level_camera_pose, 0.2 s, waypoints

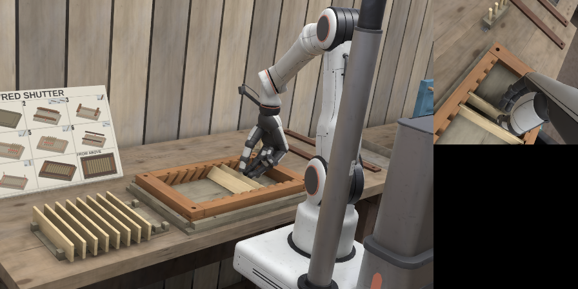R 169 652 1664, -45 81 -37, 64 58 50, 16, tips 21 48 177, 34 86 179, 9 85 178, -14 57 90, -31 56 81. Base. Camera 725, 4 33 94, 99 -11 0
R542663666455581463564558550016t500500500i500500500m500500500r500500500l500500500 B500500500

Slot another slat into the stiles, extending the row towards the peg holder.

R537655661457583465565555552013t500502500i499498500m500498500r500500503l501500502
